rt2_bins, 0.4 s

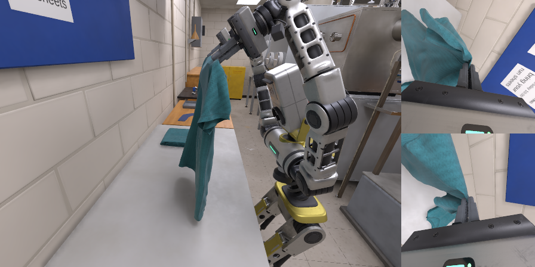R 414 -205 1489, 77 0 -64, 64 1 77, 3. L 414 206 1489, 77 0 -64, 63 17 75, 4. Base. Camera 457 735 1501, -1 -91 -41, -100 0 4

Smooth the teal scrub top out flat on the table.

0 128 128 128 128 128 128 255 128 129 127 128 128 128 253 117 128 114
